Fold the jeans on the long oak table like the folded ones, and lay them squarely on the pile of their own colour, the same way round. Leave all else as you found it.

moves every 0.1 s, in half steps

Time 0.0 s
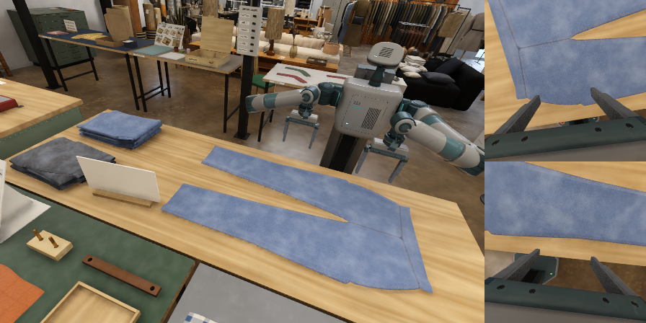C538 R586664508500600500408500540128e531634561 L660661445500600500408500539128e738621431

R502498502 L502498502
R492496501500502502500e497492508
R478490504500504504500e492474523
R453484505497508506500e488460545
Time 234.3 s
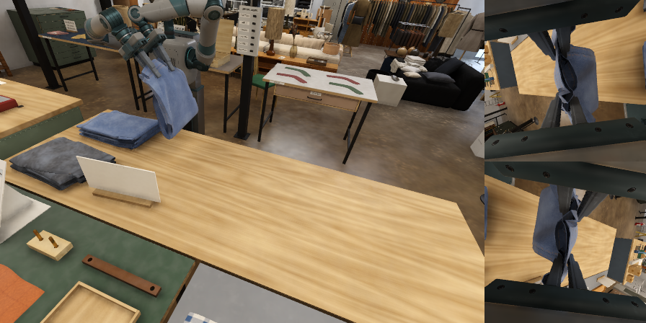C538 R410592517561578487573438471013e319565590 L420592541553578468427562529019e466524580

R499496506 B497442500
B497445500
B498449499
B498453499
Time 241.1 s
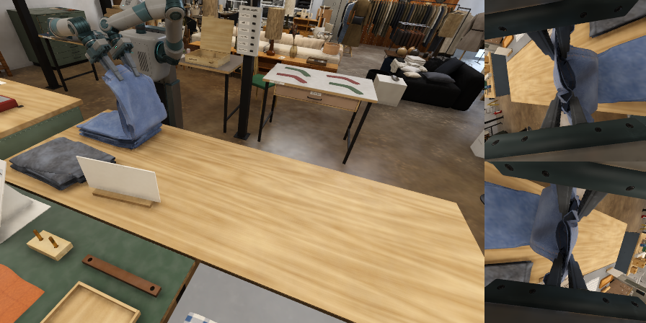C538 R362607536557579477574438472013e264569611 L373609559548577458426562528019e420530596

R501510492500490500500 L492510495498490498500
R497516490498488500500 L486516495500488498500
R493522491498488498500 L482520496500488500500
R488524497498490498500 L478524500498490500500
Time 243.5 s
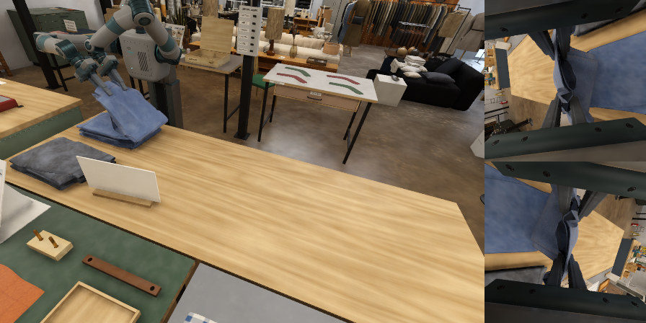C538 R340630542564574479571433479013e237587615 L350632566556572460429567521018e384537586

R472520515 L475520514498502496500e456516494
R474520516498502496500 L475520514498502496500e456516496
R474520516 L476520516498502496500
R474522516 L476520516498502496500
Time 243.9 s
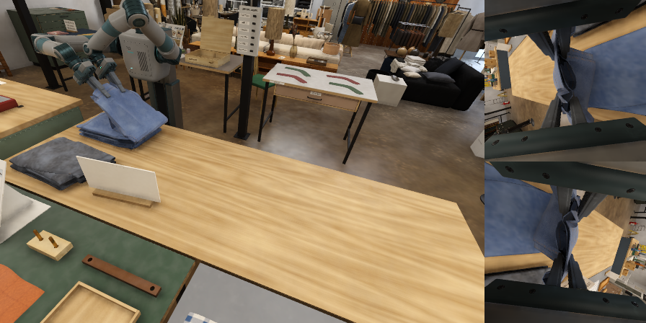C538 R336634544565573478569431478013e232590617 L346636568557571459431569522018e377539586

R474522516500502496500 L477520514
R474522516 L475520514498502496500
R475522514498502496500 L477520514
R475520514 L477522514498502496500
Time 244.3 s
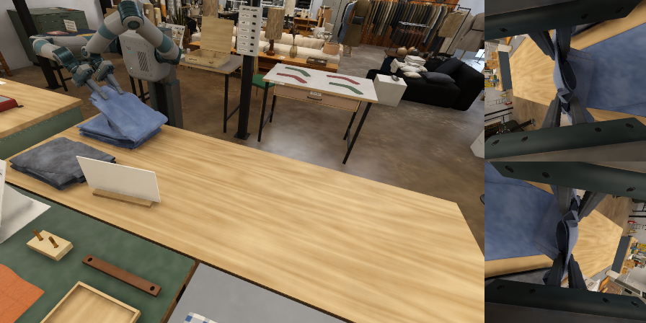C538 R332638546566571477568430478013e226593620 L342640570558570459432570522018e371542586

R474522516498500496500 L477522514498502496500
R475522514498500496500 L477522514
R477520514 L479520512498502496500
R479516512498502498500 L481518512
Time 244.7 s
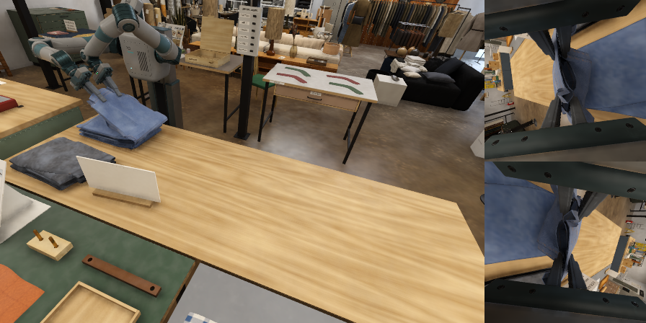C538 R327642548567570477566429478013e222597622 L338644571559568458434571523018e364545585

R485514511 L485514511
R489510509 L489510509498502498500
R493506505 L493506505
R498502504500500498500
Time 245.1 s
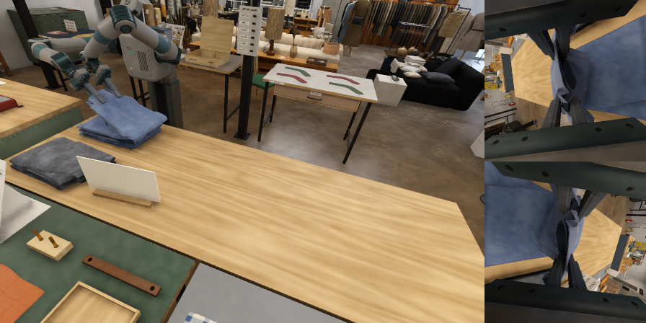C538 R325644549568570476566428478013e219598624 L336646572560568457434572523018e360547586

hold
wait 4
R504496502
R504496500
hold
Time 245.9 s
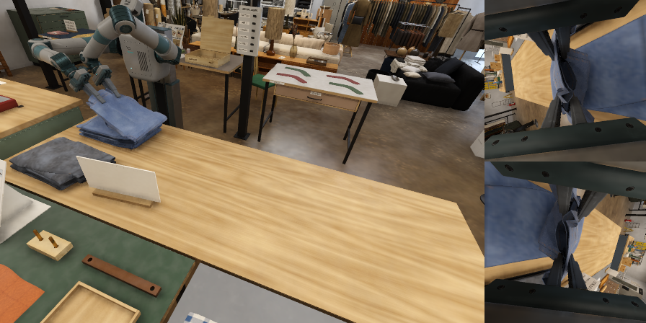C538 R326644549568569476565428477013e219599624 L336646572560568457434572523018e360547586

hold
hold
R498500504498500500500 L498498504
R491502505 L491502505
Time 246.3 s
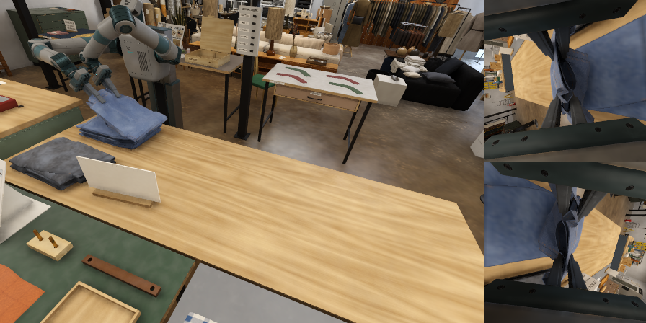C538 R325644549568569476566428478013e219599624 L335646572560568457434572523018e360547586

R481504508498500498500 L483504508498498498500
R475508512 L475508512e465514507
R469510513498500496500 L468510515498500496500e457516510
R464514515 L466512515498500496500e455520510
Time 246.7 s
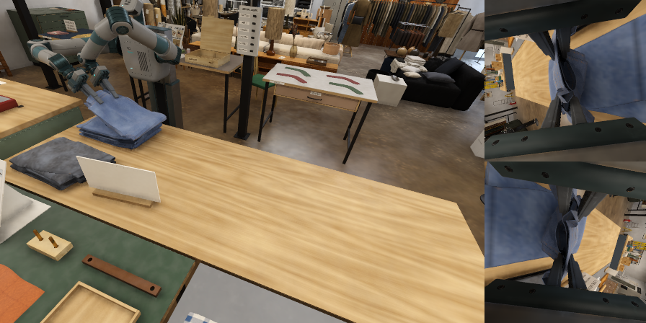C538 R321646550569568476565427478013e216601627 L331648574561567457435573522018e356549587

R464516515498500496500 L464514517500500496500e453524507
R464518515500500496500 L466516515500500496500e453528507
R468520515501498494500 L466520515501500494500e453530507
R468524515 L468522515
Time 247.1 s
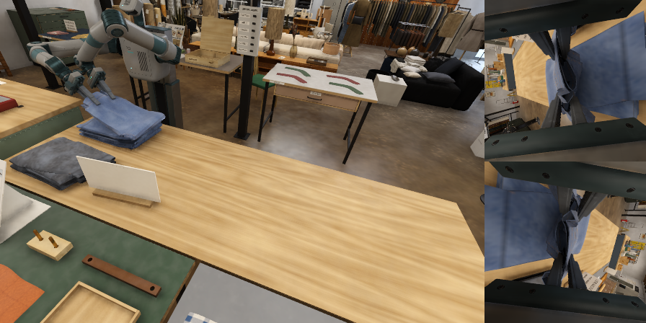C538 R315649553571566476563425478013e211605631 L325651576563565458437575522018e348553588

R470528515501500494500 L470524515499500494500
R472530515501500494500 L474526516499502494500
R477532514501500494500 L477530514501502494500
R479532512499500494500 L479532512501500494500
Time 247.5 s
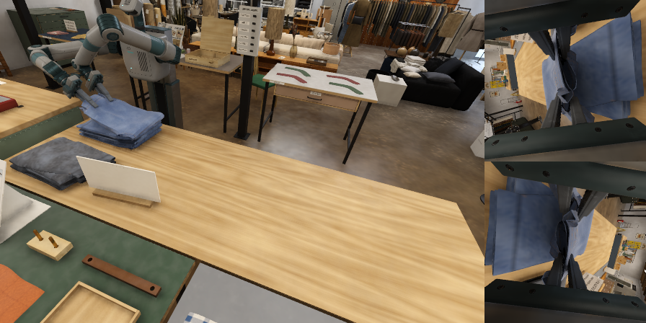C538 R310655555573564476560423478013e207610635 L320656578565563457440577522018e341558590

R481536510499500494500 L481534510501500494500
R483536510499500494500 L483534510501500494500
R485536509501500494500 L485532511501500494500
R489532509501500494500 L487528509499500494500
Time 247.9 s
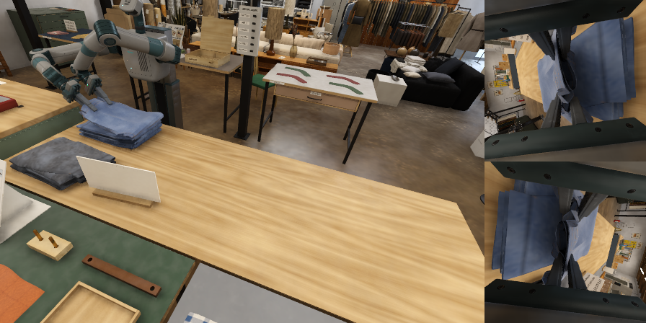C538 R307661556575562476558421478012e204616639 L317662580567561458442579522018e335564590

R493526507 L491524507
R495520506500500496500 L493518505498500496500
R498512504
hold
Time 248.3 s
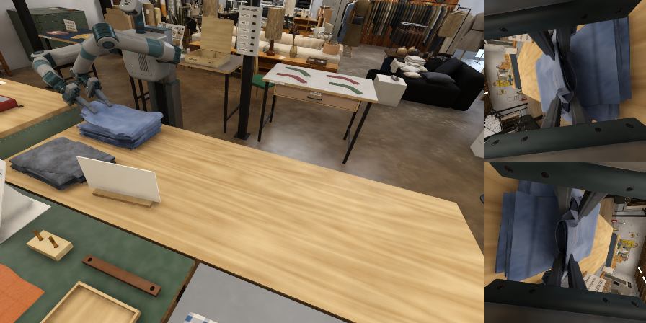C538 R306664557576560476556420478012e203620640 L316665580568559458444580522018e332569591

L500500502
hold
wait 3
R502502500 L502500502
R502506502498498498500 L502506502502502498500
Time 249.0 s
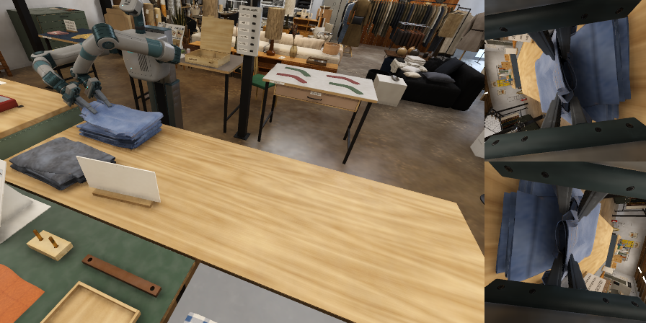C538 R306665557576560476556420478012e203621640 L316665580568559458444580522018e331569591

R500514502 L500512502502502496500
R498520502500498496500 L496518504
R494524503500500496500 L494522503499500494500
R494528503501500494500 L493526505e482542498
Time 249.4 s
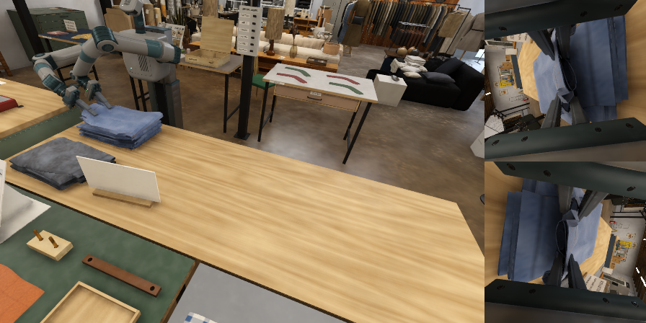C538 R305669557578558477554419478012e203624641 L315669581570558458446581523018e330572591

R494528503499500494500 L493526505499500494500e487550493
R496526504 L493524505e493550489
R498522504498498496500 L496520504500500496500
R498514502 L496514504
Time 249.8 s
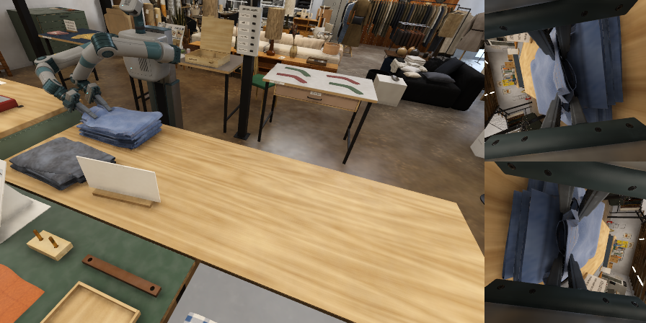C538 R304673557580556477552417479012e203629643 L314673581571556458448583522018e328579590

R500508502 L498508504500500498500
R502504502500500500500
hold
hold
R502500500
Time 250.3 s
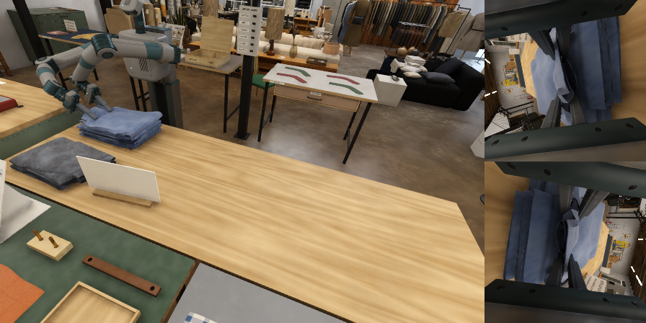C538 R303674557580555477551417479012e203630644 L313673581572555458449583522018e327581591

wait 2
R502496502 L500500502
R502492502 L500496504502498502500
R500486502 L498490504
R500480502 L498484504
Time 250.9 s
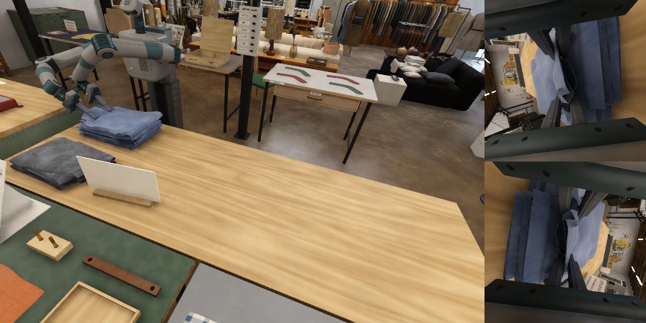C538 R303673557580555477552417479012e203630644 L313673581572555458449583522018e327581591

R500478502 L498480504502500502500
R500480502 L498480504
R500486502
hold
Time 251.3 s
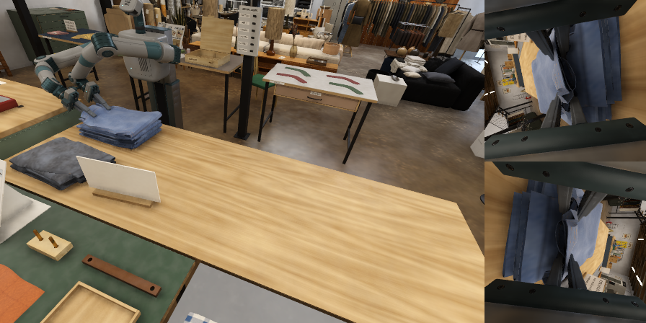C538 R303670558580556478552417479012e202628644 L313671581572556459448582522018e328579591

L502494502
hold
hold
hold
R498498504502502500538 L498496504500500500532
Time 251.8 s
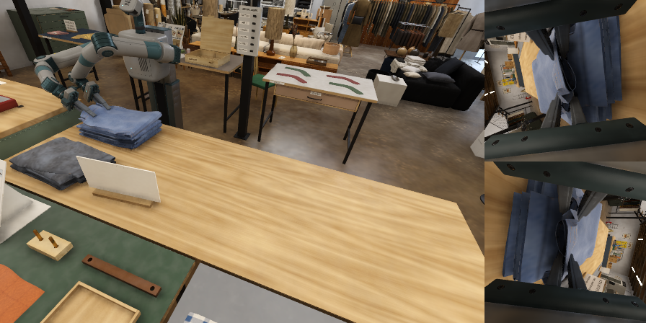C538 R303670558580556478552417479016e202628644 L313670581572556459448582522018e328579591

R493498505 L491496505498498500500
R485496511 L483494508
R479496512500498500500 L479494512
R475494514 L473494513
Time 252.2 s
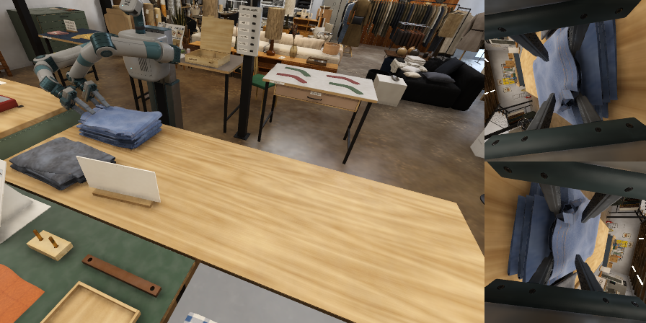C538 R300670559580556478552417478050e201628645 L309670583572556459448583521050e326579592

R470496515 L468496515
R468496515 L466496515500498502500
R468498515500498500500 L466498515
R466498515502498502500 L466498515502498502500
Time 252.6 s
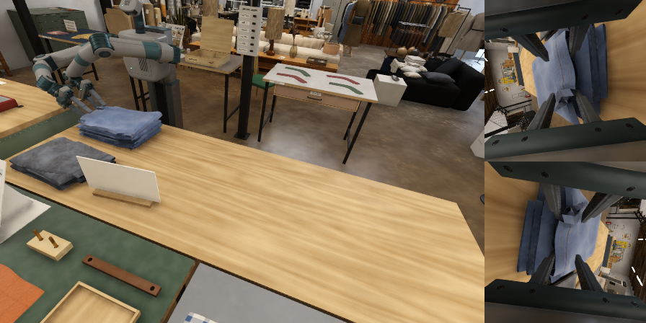C538 R294669561580556478552417478050e198628649 L304669585572556460447582521050e322581595

R468498515502498504500 L466500515502498504500
R466498515503498506500 L466498515501498506500
R466496515503498506500 L466496517501498508500
R466494515503498508500e489476509 L464492517503500508500e491510507
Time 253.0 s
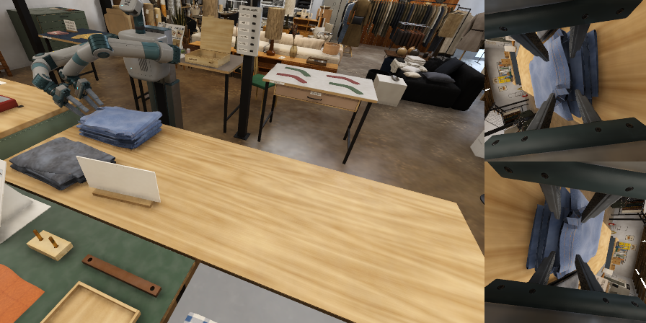C538 R288669563579558480554419478050e196626652 L297669587571559461445580521050e320582597

R466490515505498513500 L464490517505500511500
R466486515505498515500 L466486515505500513500
R466484515506500517500 L468484515506500517500
R468480515506500519500 L471478513506500519500
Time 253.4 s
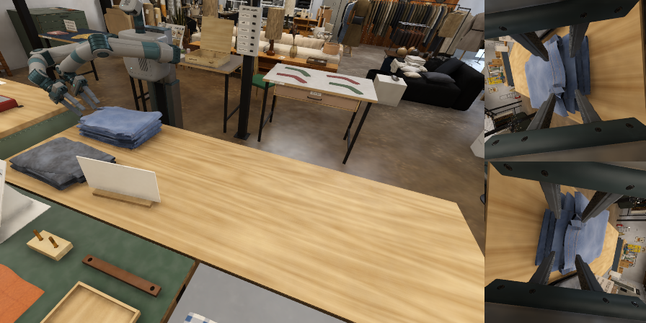C538 R282667566574565482561424476050e194620653 L291667590566565463439575524050e319582598

R473476513508500519500 L471476513506500521500
R477472512508500521500 L477472512508500521500
R481468510508500521500 L481470510508500521500
R487466507508500523500 L487466507508500521500
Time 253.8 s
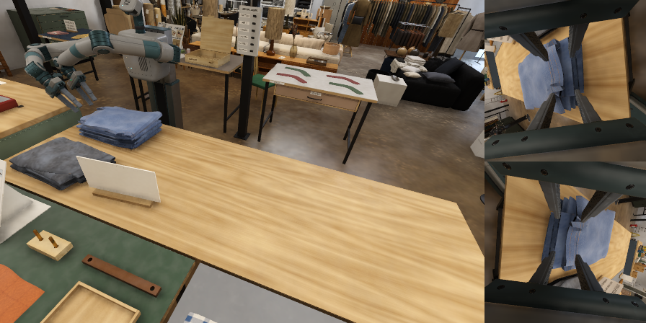C538 R278663568566574485569433472050e193613652 L287663591558574466430567527050e322577596

R491466505508500523500 L494464503508500523500
R498462504510500523500 L500462502508500523500
R502460502510500523500 L504460500510500523500
R506458499510500523500 L508460501510500523500
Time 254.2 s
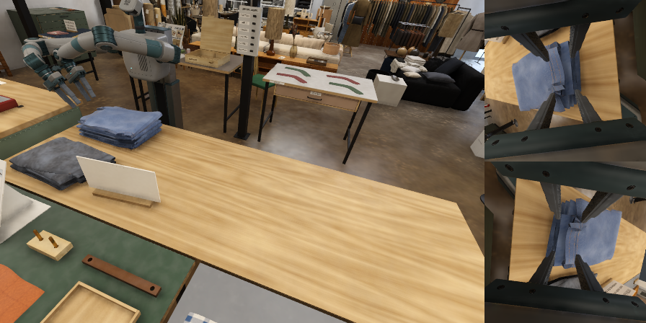C538 R277657568556582490577444469050e195604648 L286657592548583470423556530050e330571592

R510458497508500523500 L510460499510500523500
R512460497508500523500 L512460497508500521500
R514462499508498521500 L514462497508500519500
R512468499506500517500 L512468499506500517500
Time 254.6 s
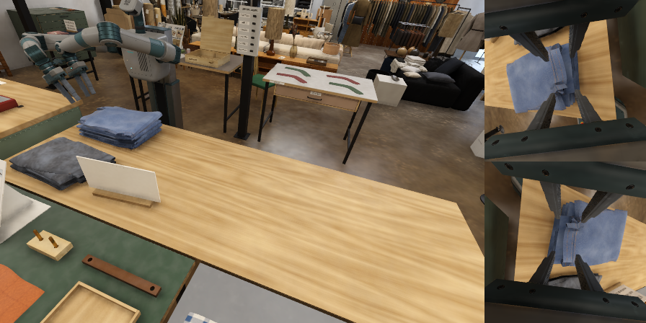C538 R279651567546589494583455467050e200595643 L288651591537589474417544533050e340565587

R510474499505500513500 L512476499505498513500
R506484499 L508486501
L504492500
R502498500500500502500
